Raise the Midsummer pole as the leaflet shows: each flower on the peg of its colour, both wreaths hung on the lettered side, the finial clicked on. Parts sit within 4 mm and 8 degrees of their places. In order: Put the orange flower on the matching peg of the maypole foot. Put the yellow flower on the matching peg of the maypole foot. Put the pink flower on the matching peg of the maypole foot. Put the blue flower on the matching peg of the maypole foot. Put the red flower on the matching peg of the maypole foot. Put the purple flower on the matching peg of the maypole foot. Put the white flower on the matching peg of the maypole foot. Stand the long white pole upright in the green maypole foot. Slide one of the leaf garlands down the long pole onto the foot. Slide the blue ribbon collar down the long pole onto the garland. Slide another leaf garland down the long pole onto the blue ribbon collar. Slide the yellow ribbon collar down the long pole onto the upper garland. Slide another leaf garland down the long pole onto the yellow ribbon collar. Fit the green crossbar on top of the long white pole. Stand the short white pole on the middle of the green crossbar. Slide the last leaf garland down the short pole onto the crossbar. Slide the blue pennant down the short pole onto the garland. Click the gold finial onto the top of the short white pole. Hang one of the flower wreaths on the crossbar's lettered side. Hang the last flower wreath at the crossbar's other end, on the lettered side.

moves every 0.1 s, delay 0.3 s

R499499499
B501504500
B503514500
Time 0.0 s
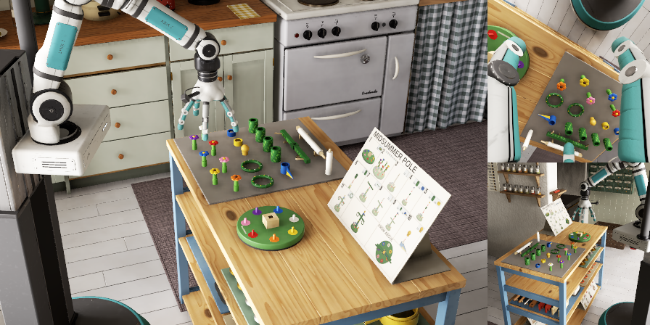C530 R471750732500600500510500599158t500410647i585472647m553573647r447573647l415472647e386634712

B506527500
B508540500
B510549501
B512555501
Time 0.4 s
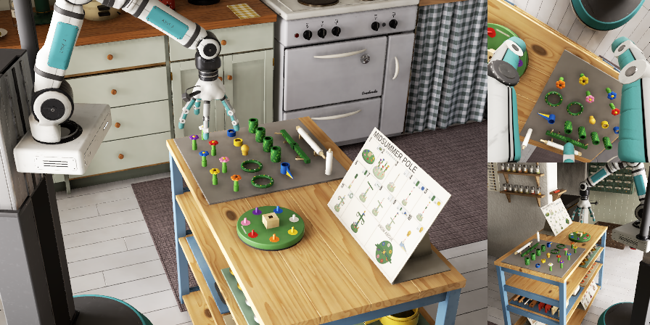C530 R473749737500600500510500599158t500410647i585472647m553573647r447573647l415472647e388634718

B513558500
B512558500
B511554500
B510546500
